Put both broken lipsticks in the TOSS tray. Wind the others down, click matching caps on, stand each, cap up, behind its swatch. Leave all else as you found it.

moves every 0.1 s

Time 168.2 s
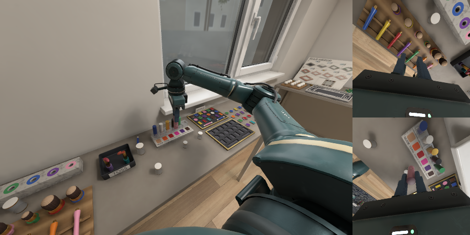C535 R501580360500600500479500598020e570544338 L389581262500600500544500590030e374532189

R513500537500463500500
R513500536501463500500
R513500536501465500500
R515500540501475500500
R516503542501486500500
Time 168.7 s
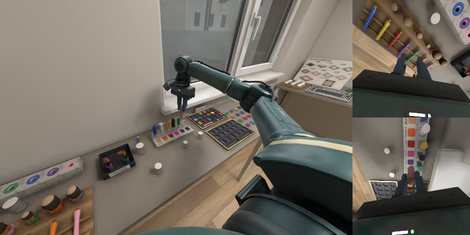C535 R510580383500600500425500566020e568543339 L389581262500600500544500590030e374532189

R514515538501494500500
R510528530
R506534517
R502532506e499509501
R500520501e501505500
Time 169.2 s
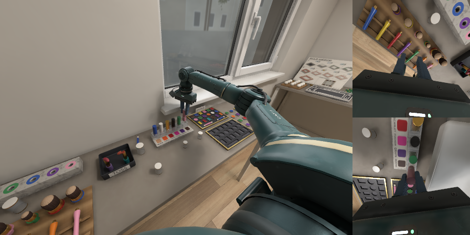C535 R514594394500600500423500564020e565546340 L389581262500600500544500590030e374532189

R500507500500500500500e501500500
Re500500500
hold
hold
R499509500
